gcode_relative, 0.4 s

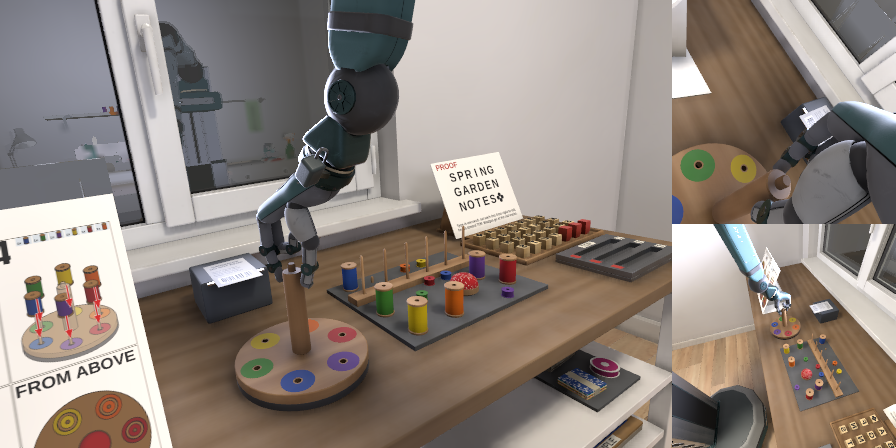R 555 276 134, -1 0 -100, 89 46 -1, 17, tips 16 23 125, 17 67 126, 7 45 70. Base. Camera 97 427 323, 87 -42 -26, -45 -89 -9

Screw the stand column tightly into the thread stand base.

G91 G1 X0.0 Y0.0 Z0.0 A0.0 B0.0 C0.0 S1.3
M100 (thumb) -7.7 12.4 -0.7
M100 (index) 9.0 -11.9 -1.8
